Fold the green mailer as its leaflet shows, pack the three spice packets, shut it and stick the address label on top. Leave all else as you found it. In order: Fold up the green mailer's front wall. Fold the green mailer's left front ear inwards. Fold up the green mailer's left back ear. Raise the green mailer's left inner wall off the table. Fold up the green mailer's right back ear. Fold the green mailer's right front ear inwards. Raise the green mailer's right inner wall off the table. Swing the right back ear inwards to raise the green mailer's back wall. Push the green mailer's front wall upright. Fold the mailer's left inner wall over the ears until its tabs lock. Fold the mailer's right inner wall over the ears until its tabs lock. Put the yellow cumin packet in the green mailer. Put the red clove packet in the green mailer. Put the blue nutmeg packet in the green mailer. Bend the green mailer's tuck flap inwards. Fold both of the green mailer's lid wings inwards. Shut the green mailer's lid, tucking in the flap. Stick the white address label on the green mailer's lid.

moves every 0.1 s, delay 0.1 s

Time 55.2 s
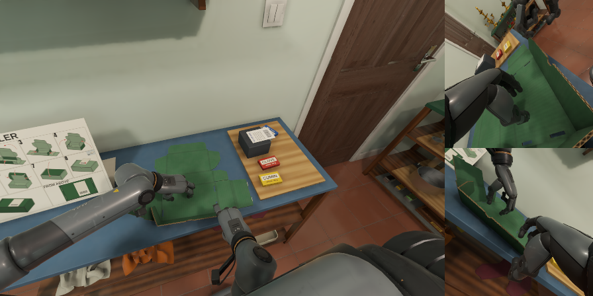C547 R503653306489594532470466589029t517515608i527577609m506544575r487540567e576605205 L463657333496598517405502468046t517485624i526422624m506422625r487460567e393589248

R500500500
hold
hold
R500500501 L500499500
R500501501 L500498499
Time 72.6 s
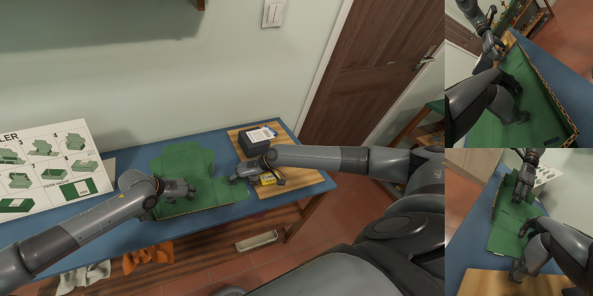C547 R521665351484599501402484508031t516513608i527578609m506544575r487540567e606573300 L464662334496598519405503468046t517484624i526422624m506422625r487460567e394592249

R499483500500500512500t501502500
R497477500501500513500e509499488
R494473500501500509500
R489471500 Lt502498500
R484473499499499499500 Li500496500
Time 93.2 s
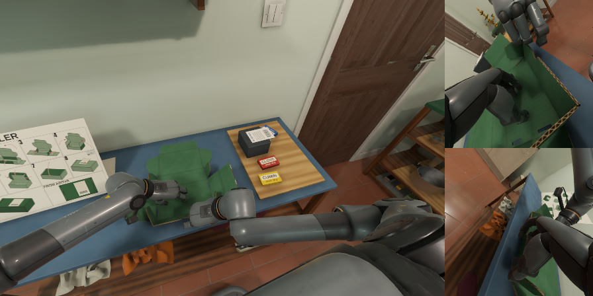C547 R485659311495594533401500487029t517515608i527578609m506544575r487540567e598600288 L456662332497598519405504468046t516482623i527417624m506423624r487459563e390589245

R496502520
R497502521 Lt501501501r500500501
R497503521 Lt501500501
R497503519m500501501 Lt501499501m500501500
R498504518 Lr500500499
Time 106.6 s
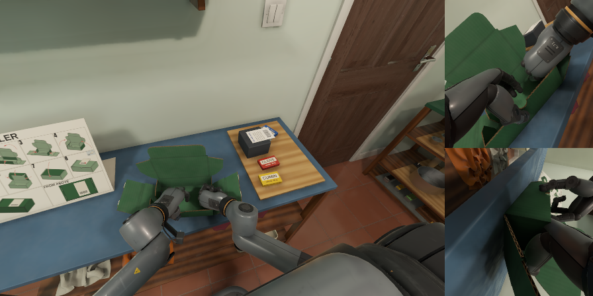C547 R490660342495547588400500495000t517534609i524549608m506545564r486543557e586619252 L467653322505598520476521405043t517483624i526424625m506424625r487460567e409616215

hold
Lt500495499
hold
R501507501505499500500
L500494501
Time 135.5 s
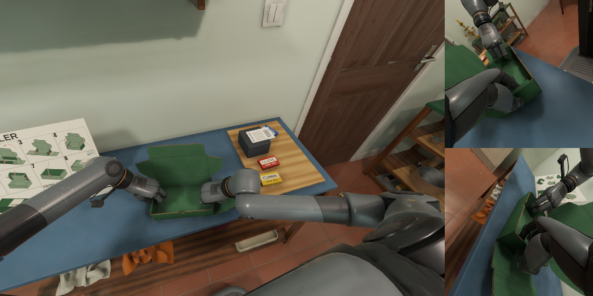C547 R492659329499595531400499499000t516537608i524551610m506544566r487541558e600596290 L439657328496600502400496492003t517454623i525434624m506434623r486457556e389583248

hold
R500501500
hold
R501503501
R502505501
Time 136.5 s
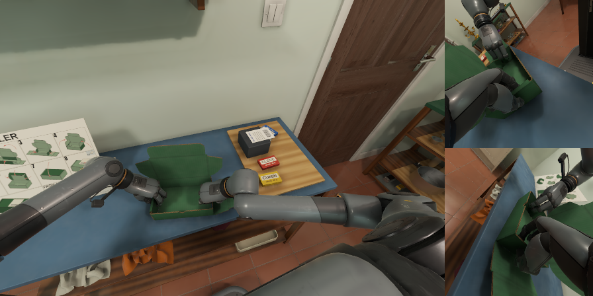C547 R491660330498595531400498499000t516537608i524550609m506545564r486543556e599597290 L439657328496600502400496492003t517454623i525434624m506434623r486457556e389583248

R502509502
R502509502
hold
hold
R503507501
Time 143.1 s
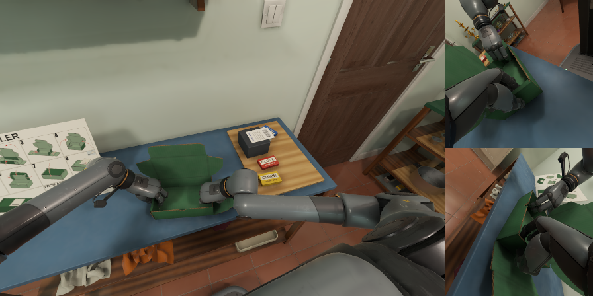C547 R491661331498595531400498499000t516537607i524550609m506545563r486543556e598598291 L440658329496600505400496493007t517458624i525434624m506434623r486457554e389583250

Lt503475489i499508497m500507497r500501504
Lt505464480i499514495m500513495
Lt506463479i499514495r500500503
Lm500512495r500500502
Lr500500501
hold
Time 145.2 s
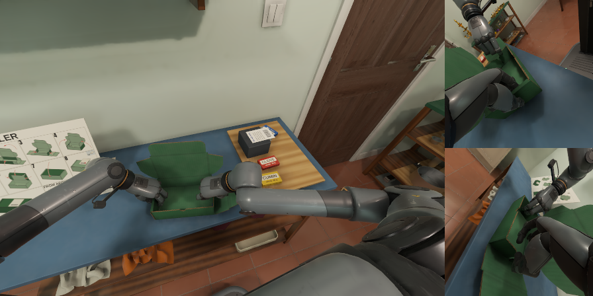C547 R494649331495596526400495501017t516523608i526567609m506545569r487542561e604589292 L440658329495600505400496493003t516455623i525435624m506435623r486457556e389583248

R533481508485503510500m500499505r500499505
R532488508485503510500m500499504r500499504
R531494508487503510500
R533503508492502509500r500500501
R535511506495501508500m500500501r500500501e509482488
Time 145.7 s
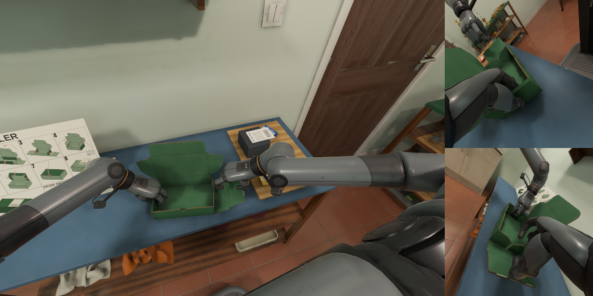C547 R512643333478597505403478509027t517517608i527575609m506544574r487540566e614560292 L440658329495600505400496493003t516455623i525435624m506435623r486457556e389583248

R530522504497501508500e509517478
R521536501498500509500e506544473
R506537500500500508500e499545481
R488524500
R479511499
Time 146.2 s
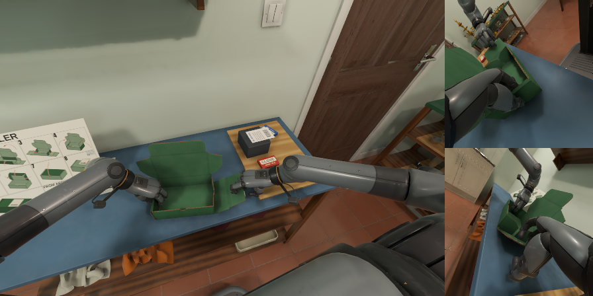C547 R518657334465594504407465510027t517517608i527575609m506543575r487540567e615575283 L439658329495600505400495493003t516455623i525435624m506435623r486457556e389583248

R479503500
R481496500499500497500
R483489500499500492500
R482483500499500489500 L499507500
R478481499499500489500
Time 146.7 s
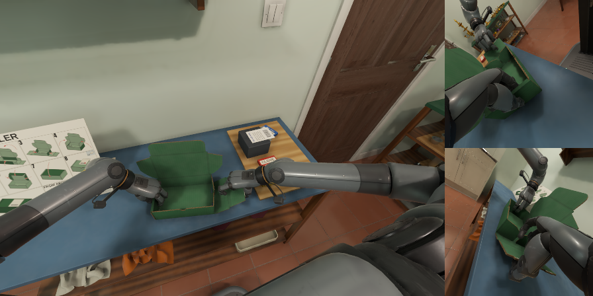C547 R509653333475597503404475510027t517516608i527575609m506544575r487540567e611571293 L440658329495600505400496493003t516455623i525435624m506435623r486457556e389583248

R475482499499500491500
R473483500499501493500
R471486500499501496500e486515512
R470489500e485517511
R485491501t500501500
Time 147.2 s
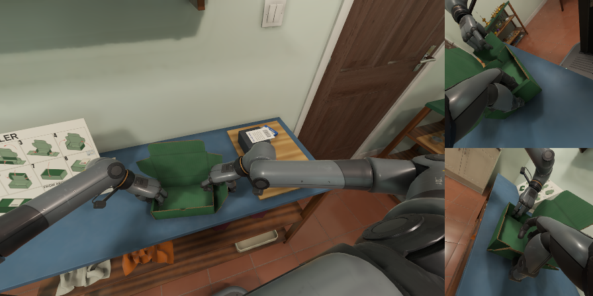C547 R495645332486599501402486511027t517516608i527575609m506544575r487540567e605578299 L440658329495600505400496493003t516455623i525435624m506435623r486457556e389583248

R511490502500500500500
R533486504500500501500 Lt506466481m500513494
R541478504500500503500
R531480503500500503500
R514490502
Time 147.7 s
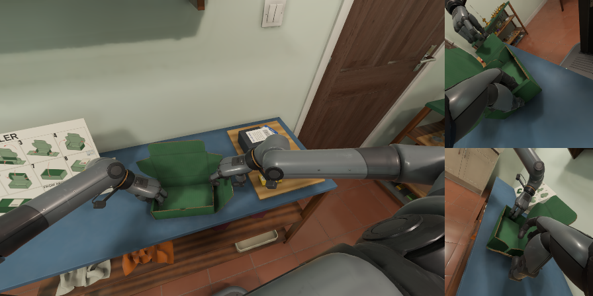C547 R508636333483598502402482511026t517517608i527576609m506544575r487540567e612559294 L439658329495600505400496493003t516455623i525435624m506435623r486457556e389583249

Rt500499500
hold
hold
Rt500500501i500501502m500500501
Rt500496507i500508509m500501511
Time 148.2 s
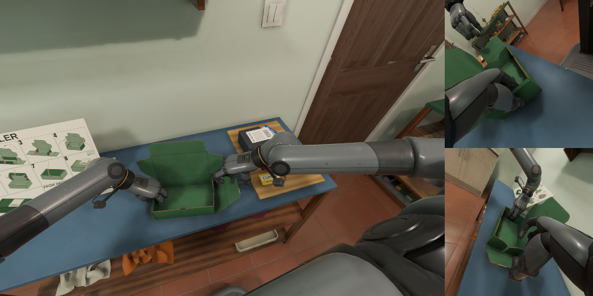C547 R509635333482598502402482511027t517516608i527576609m506543575r487540567e613557294 L440658329495600505400496493003t516454623i525434624m506435623r486457556e389583248

Rt500486514i501519515m500514533
Rt500475513i502524512m500544546
Rt500477507i502518505m500558536
Rm500544516
Ri500504499m500524501
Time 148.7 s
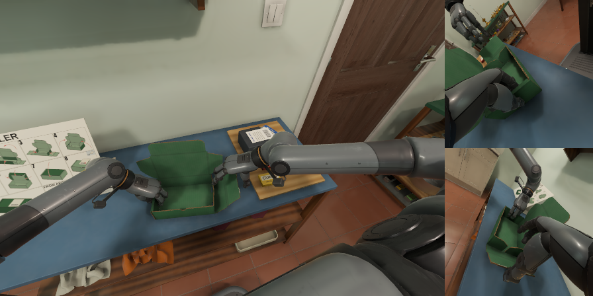C547 R509635333483598502402482511093t517490622i529603624m506596625r487540567e613557294 L440658329495600505400496493003t516454623i525434624m506435623r486457556e389583248

R499500501t500497499i500503499m500511499
hold
hold
Rt500499500i500501500
hold
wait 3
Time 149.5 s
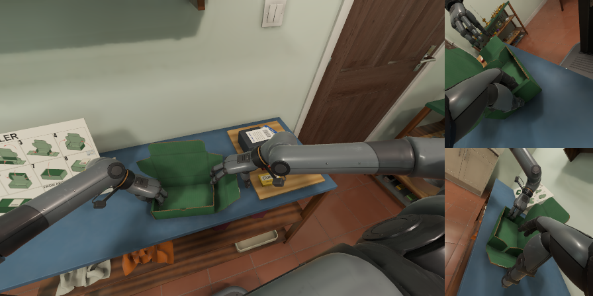C547 R509635333483598502402482511096t517487622i529606623m506607624r487540567e613557294 L440658329495600505400496493003t516454623i525434624m506435623r486457556e389583248

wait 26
R510497500501499505500t500511502i499491502m500495501
R520494500501500510500t500516502i499485502m500489501e509477484 Le502502502
R524493500501501511500t500517501i499485501m500487500e510482479 Le502502502
R524499500501501511500t500512500i499489500m500489500e511498477 Le502502502
R525506502501501512500t500511500i499490500m500489500e513518472
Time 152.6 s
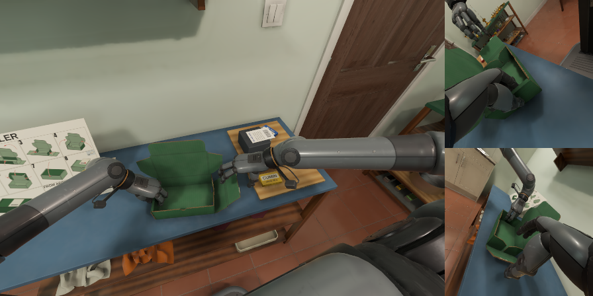C547 R516633333470595504405469511073t517504624i528591625m506595625r487540567e617551286 L440658329495600505400496493003t516454623i525434624m506435623r486457556e389583249

R527511502501502513500t500510500i499489500m500488500e515535462
R532515503502503515500t500509500i499489500m500488500e511553452
R532516503502503513500t500505500i500496500m500489500e505553452 Lt505467481i499516495
R519511502501502507500i500496500m500495500e500531473
R504505501500500502500t500498500m500499500e499509493
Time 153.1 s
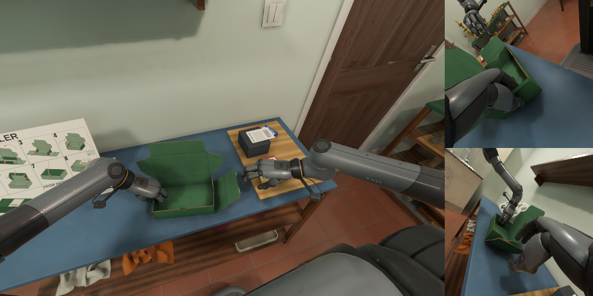C547 R531638334448585509416447514046t517516624i526578625m506578625r487540567e621572265 L439658329495600505400496493003t516454623i525434624m506435623r486457556e389583249

Rt500506499i500494499m500497499r500500499
Rt500502500i500499500m500498500r500500501
Rt500506499i500497499m500496499r500500499
Rt500499500i500502500m500500501r500500501
Rm500501500
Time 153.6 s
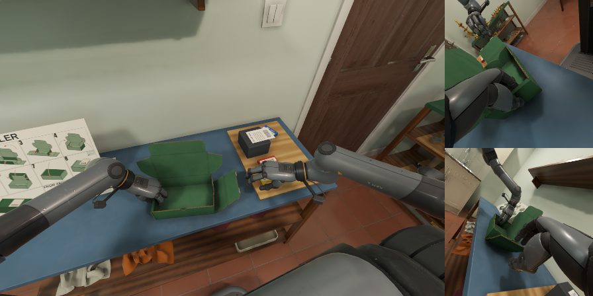C547 R531639334447585509416447513038t517520623i526573624m506575624r487540566e621572265 L440658329495600505400496493003t516455623i525434624m506435623r486457556e389583249

R499500501m500501500
hold
R500500501
Rr500500499
hold
R497515502501500504500
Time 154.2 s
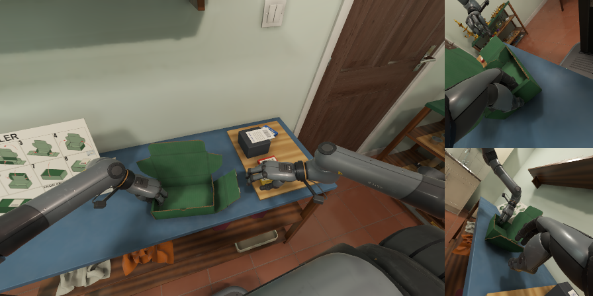C547 R531639333447585509416447513041t517518623i526575625m506576624r487540567e622572265 L440658329495600505400496493003t516454623i525434624m506435623r486457556e389583249

R494534502501500509500
R488534501501500512500
R483520500502500511500e484535495
R479503499501499506500
R476489499500497502500
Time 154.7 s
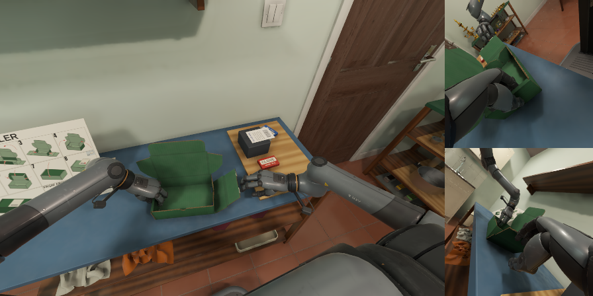C547 R523649333434574510427433511041t517518623i526575625m506576624r487540566e614591262 L440658329495600505400496493003t516454623i525434624m506435623r486457556e389583248

R473483500500495500500
R471484500500494500500
R470488500500493500500
R469491501500493499500e493501524
R466496501500493497500e491499529
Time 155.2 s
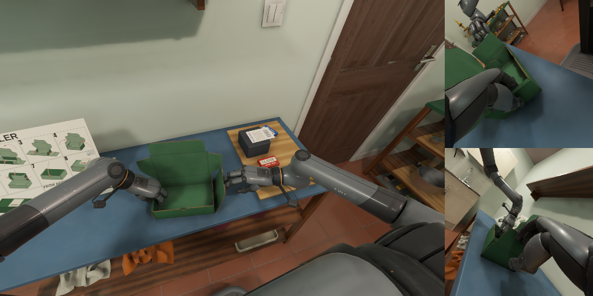C547 R508642333433574503426433503041t517518623i526576625m506576624r487540566e612591272 L440658329495600505400496493003t516454623i525434624m506435623r486457556e389583249

R463502500500493494500e489497534
R469506500500494491500
R480506501500496490500
R487505501500497490500
R488506501501497491500
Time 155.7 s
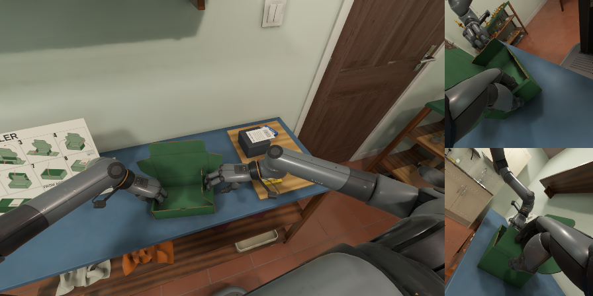C547 R495644332445583496417445495041t517518623i526575624m506576624r487540566e607587288 L440658329495600505400496493003t516454623i525434624m506435623r486457556e389583249

R487510501501497488500
R485514500501497484500i500501500
R486515500502498481500
R490514501502500481500
R494512501502501482500m500501501
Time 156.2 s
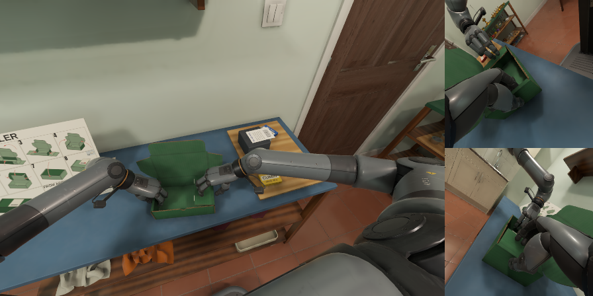C547 R490650332471596497405471490041t517518623i526576624m506575624r487540566e601579303 L440658329495600505400496493003t516454623i525434624m506435623r486457556e389583249

R497512501502501482500
R499511501502500481500
R501510501502500481500
R504508502502501481500
R506506502502501481500
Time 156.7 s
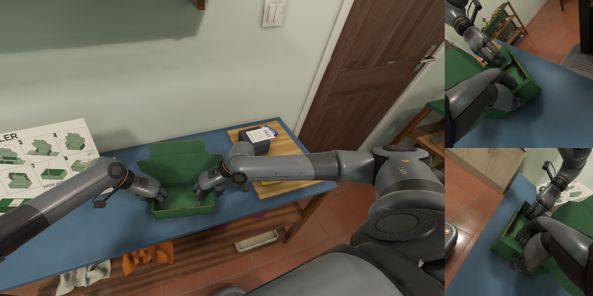C547 R491655332505600501401505490042t517518623i526576624m506577625r487540566e593581309 L440658329495600505400496493003t516454623i525434624m506435623r486457556e389583249

R504504502501500486500
R502502502i500499500
hold
Rm500498500
Rt500501500i500500501m500499499
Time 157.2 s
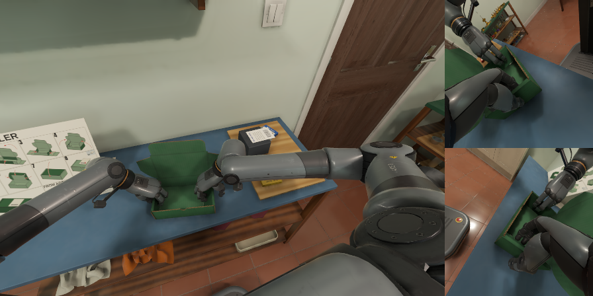C547 R493656332517599502402517490043t517518623i526577625m506578625r487540566e590581311 L440658329495600505400496493003t516454623i525434624m506435623r486457556e389583249

Rt500504500i500500501
Ri500500499
Rt500504500i500500499m500499500
Rt500503500m500500501
Rt500503500m500500501
Rt500503500i500500501m500499500
Rt500503500m500499499
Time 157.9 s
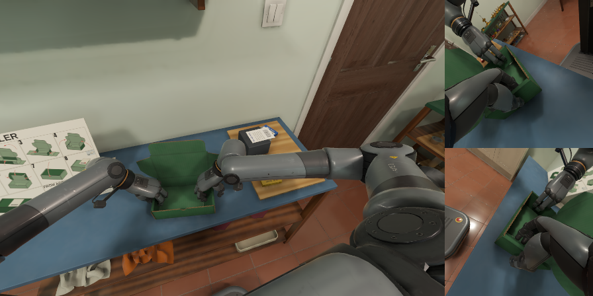C547 R493656332517599502402517490038t517524623i526578625m506579625r487540566e591581311 L440658329495600505400496493003t516454623i525434624m506435623r486457556e389583249

hold
Rt500503501m500499500
Rt500502500m500500501
Rt500503500m500500501
Rt500504500m500500499
Rt500503500i500500499m500500499
hold
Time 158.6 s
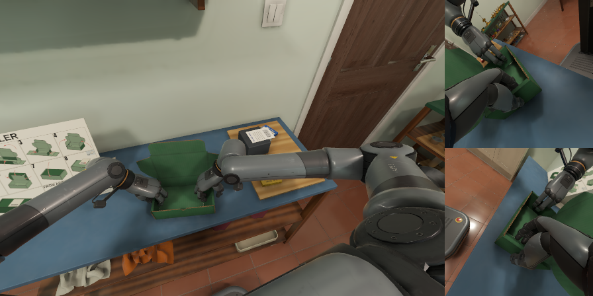C547 R493656332517599502402517490033t517529624i526579625m506579625r487540566e591581311 L440658329495600505400496493003t516454623i525434624m506435623r486457556e389583249

Rt500503500
hold
Rt500503500
Rt500503500
Rt499503500
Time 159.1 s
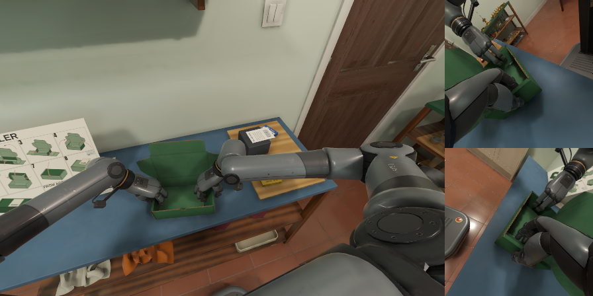C547 R493656332517599502402517490030t517533624i526579624m506580624r487540566e590581311 L440658329495600505400496493003t516454623i525434624m506435623r486457556e389583249

Rt499503500
Rt500503500
Rt500504500
Rt501505498i500497500m500497500 Lt505468482i499517494
Rr500500499
Rt501506497i500495500m500495499r500500498
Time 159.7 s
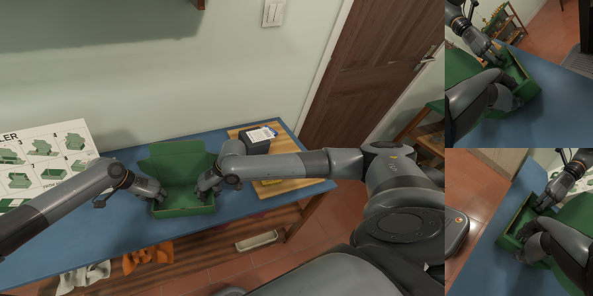C547 R493656332517599502402517490026t517537624i526579624m506579624r487540566e590581311 L440658329495600505400496493003t516455623i525434624m506435623r486457556e389583249

Rt501507498i500495500m500495499r500500497
Rt501508498i500495500m500495499
Rt501509497
Rt501510497i500495500r500501499
Rt501511496i500495499m500496499r500501499
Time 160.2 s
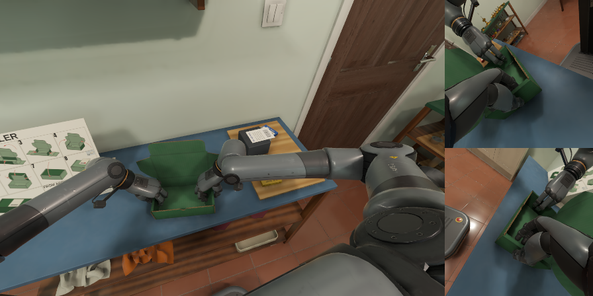C547 R493656332517599502402517490022t517538623i526576625m506576624r487540563e590581311 L440658329495600505400496493003t516455623i525435624m506435623r486457556e389583249

Rt501511496i500494499m500495499r500501499
Rt501512496r500500499
Rt502513495i500495499m500496499r500500499
Rt502514495i500494499m500496499r500500499
Rt502515495m500495499r500500499
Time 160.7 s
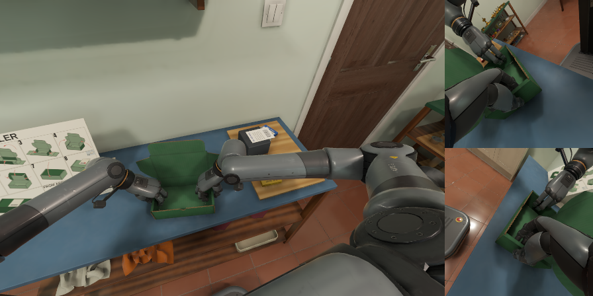C547 R493656332517599502402517490018t517540622i526574624m506574623r487541562e590581311 L439658329495600505400496493003t516455623i525435624m506435623r486457556e389583249

R498500501500500499500t502515494i500494499
Rt502516494i500493499m500494499r500500499
R499501501500500499500t502517493i500492499
R499501501500500499500t502518493m500493499
R499501501500500498500t503519492i499491498m500492498r500500499
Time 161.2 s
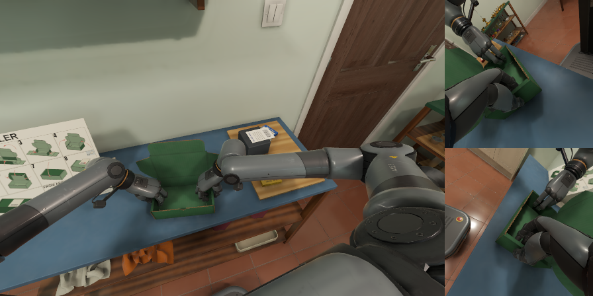C547 R494656332518598502402518490017t516540622i526573624m506574624r487541560e590581311 L440658329495600505400496493003t516455623i525435624m506435623r486457556e389583249

R500501501t503520492m500491498
R500501501500500498500t503522491i499490498m500490497e498497503
hold
Rt503523490i499489498m500489497r500501499
Rt504524489
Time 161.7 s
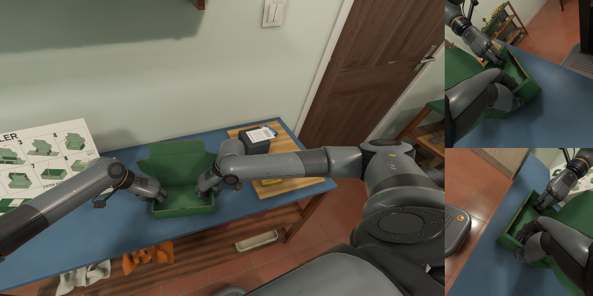C547 R494656332520598502403520490016t516541623i526573624m506574624r487542559e590580312 L440658329495600505400496493003t516455623i525435624m506435623r486457556e389583249

hold
Rt504526487i499487497m500488496r500500499
hold
Rt504527487m500487496
Rt504528486i499486497m500486496
hold
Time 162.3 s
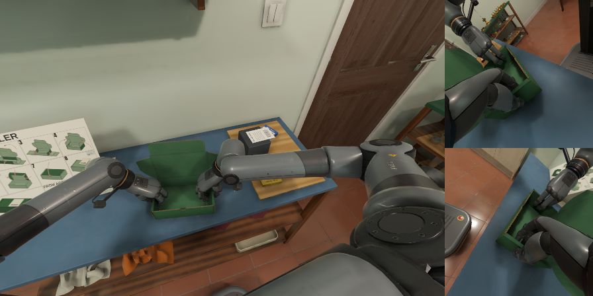C547 R494656332520598502403520490016t516541623i526572624m506574624r487542558e590580312 L440658329495600505400496493003t516455623i525435624m506435623r486457556e389583249

Rt505529484i499485496m500485495r500501499
hold
Rt505531483i499484496m500484495
hold
hold
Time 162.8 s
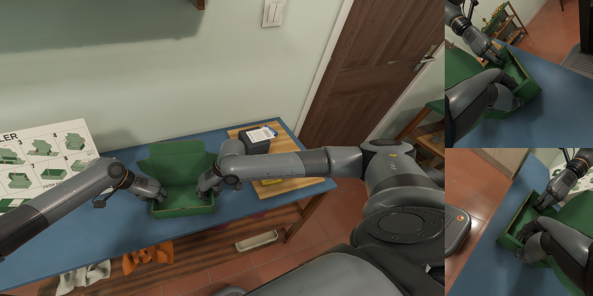C547 R494656332520598502402520490013t516542622i526571624m506572623r486543557e590580312 L440658329495600505400496493003t516455623i525435624m506435623r486457556e389583249

hold
R499501501
Rt505528485i499489497m500491497r500500499
Rt506527486i499488497m500490497
Rt504521491i500491498m500493498
Rt503514495i500495499m500497499
R497501500503499501500t503510496i500497499m500498499
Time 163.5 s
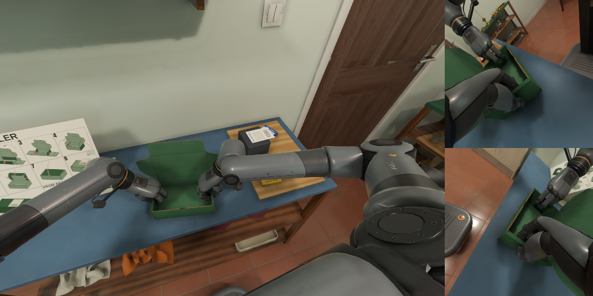C547 R495656332521598502403521490005t516546622i525567624m506567623r486543556e590580312 L439658329495600505400496493003t516455623i525435624m506435623r486457556e389583248

R497504500508499503500t502507498i500498500m499500500
R498506499512498504500t502505498i501500500m500501500
R499507498513497505500t501504499m500502501
R499508498514497505500t501503499i501501500
R499508498514498505500i501501500
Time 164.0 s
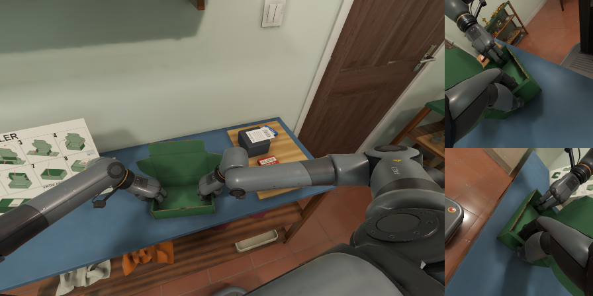C547 R495658332514597520402516490008t516544623i525568624m506569623r486543556e595583307 L439658329495600505400496493003t516455623i525435624m506435623r486457556e389583249

R500507498514498505500t501505499
R500507498513497505500t501506498
R499506498510498504500t501505498
R499503499505499502500i500499500m500499500
R498502500r500500501
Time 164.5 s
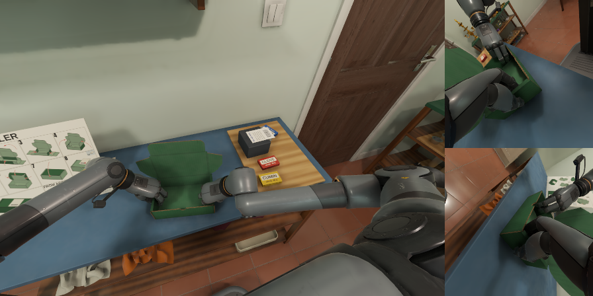C547 R495661332505591541401510490009t516544622i526569624m506569624r486543556e599588299 L439658329495600505400496493003t516455623i525435624m506435623r486457556e389583249

Rt501504499
Lt506466480i499515495m500513495
R499501501500500500500m500501500
Rt502513495i500496499m500497499r500499502
Rt504524488i499489497m500491496
Rt506532482i499485496m500486495r500499501
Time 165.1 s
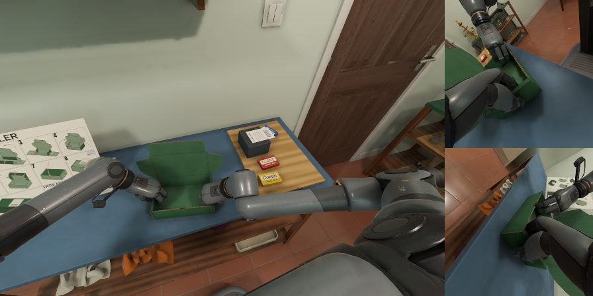C547 R495661332505591542401510490005t516546622i525567624m506567623r487542558e599588299 L439658329495600505400496493003t516455623i525435624m506435623r486457556e389583249

Ri499486496r500500499
Rt506531482i499486496
hold
Rr500500499
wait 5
Rt505526487i499490497m500492497r500500499
R498502501t504519492i500494499m500496499
R498504501t503515494i500496499m500498499
R498506501t503512496i500497500m500499500
Rt502510496i500498500m500501500
R499506501t502509497i500499500
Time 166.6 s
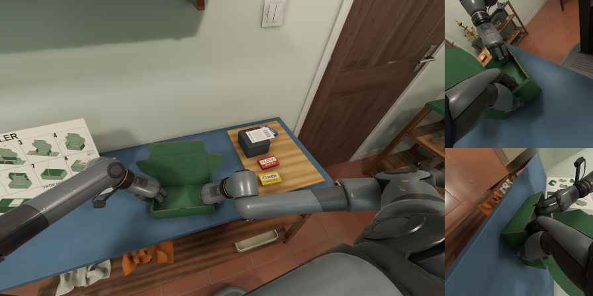C547 R494661332505591542401510490006t516545623i525567624m506567623r486543556e598589299 L439658329495600505400495493003t516455623i525435624m506435623r486457556e389583249

Rt502508497i500500499m500502501
Rt502507497m500501500
Rt502506498i500501500
R499508501
R499510501t501506498r500500501
R500512500t501506498
R501514500
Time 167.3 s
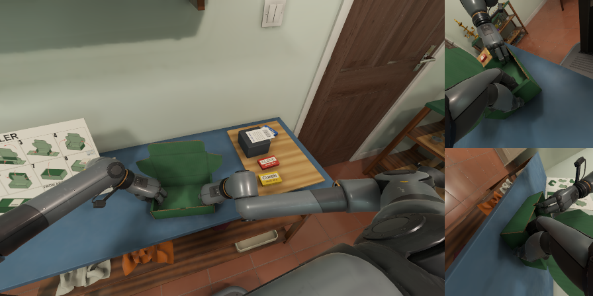C547 R494661332504590543401510490009t516543623i525568624m506568623r486543555e598590299 L439658329495600505400495493003t516455623i525435624m506435623r486457556e389583249

R501516500
R502517501r500499502
R502517500
Rr500500503
hold
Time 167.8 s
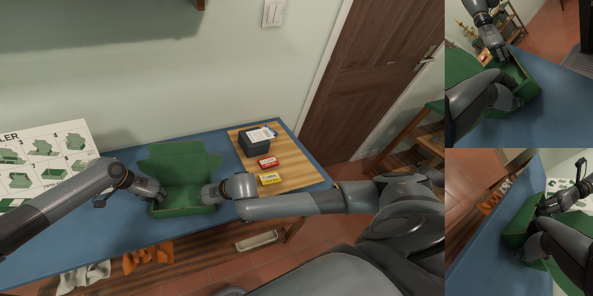C547 R493662332504590543401509490012t516540624i525568624m506568623r486543554e598590298 L439658329495600505400496492003t516455623i525435624m506435623r486457556e389583249

hold
hold
Rr500500504
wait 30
R502510501499500499500t501506498i500501501m500502501 L500506501499500500500t503479490i499509497m500508496
R500504501499500500500t501491501i501509502m500509502r500499504 L500505501t500496499i500502500m500502500
R499503501499500500500t501471501i502519501m500519501r500498507 Lt500501500i500499500m500499500
Rt501469501i502522500m500521501r500498509 Lt500501500i500499500m500499500
Rt500470499i502522499m500516500r500499509 L499505501t500501500i500498500m500498500
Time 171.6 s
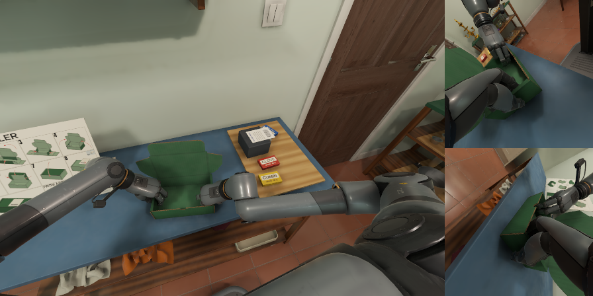C547 R493661332503590543401509489048t517518625i527580625m506585625r487541561e598590298 L439658329495600505400496493007t516457624i525433624m506434623r486457556e389583248

Ri502518498r500500507 Lt500502499i500497500m500497500
Ri501512498r500500507 Lt500511499i501492500m500492500r500501503
R501504502i500501500r500500505 L499505501499499501500t501523499i501487501m500487501r500502507
R501498502i500496501r500501506 Lt500527500i502483501m500483501
R501490502i499494501r500501505 Lt500521500i501486500m500486501r500503508
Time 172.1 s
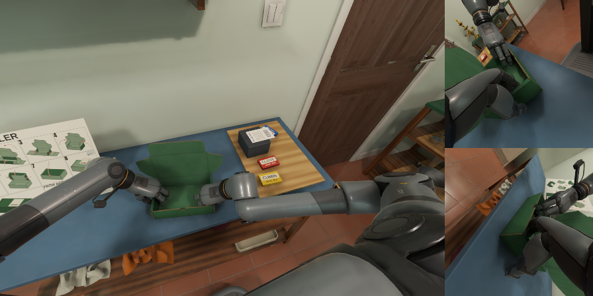C547 R494660332503590543401509489076t517502624i528596624m506593625r487540567e599590298 L439658329495600506400495492041t517477623i527419625m506420624r487459560e389583249

R499477502 Lt500511500i501493499m500493500r500501510
R501466502500501500500r500500498 L499505499i500499500m500499500r500500510
R508464504499506502500r500500497 Li500503500m500503500r500498509
R517469509497512504500 L500506499i500504500m500504500r500498507
R526482513496519506500 L501500499i500504500m500504500r500498506
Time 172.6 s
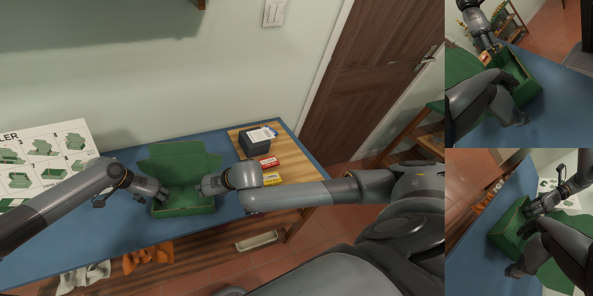C547 R498644333505591541400506498075t517501624i528592625m506593625r487540567e604580298 L439657330495600507400496491056t517488623i527415625m506416625r487461568e389583248

R532493515495523507500 L502492499i500504500m500503500r500498505
R535499516495524507500 L502478500m500502500r500499504
R536499515495525507500e517488478 L500465500r500500497e492482499
R535499514495525507500e515489479 L494463497499494500500r500501494e488480493
R535500514496525507500e513492479 L488468495499487500500
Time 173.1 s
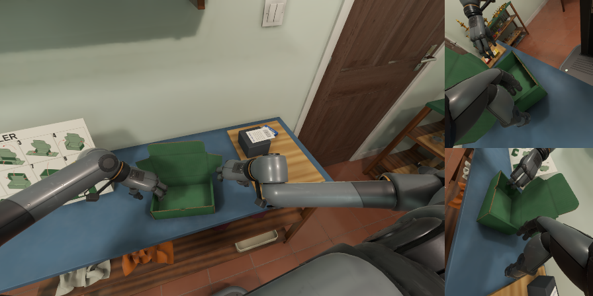C547 R517642341508596527412495546075t517501624i528592625m506593625r487540567e614573286 L438643328494600504401495486053t517488623i527419625m506419625r487460569e385576246

R535501515496525507500 L482478493498481500500
R535500516495525507500 L478488491498477501500
R535500515495525507500 L477494490498475501500
R535500515495525507500 L477496490498475501500
R535499515496525507500 L477497490498475501500
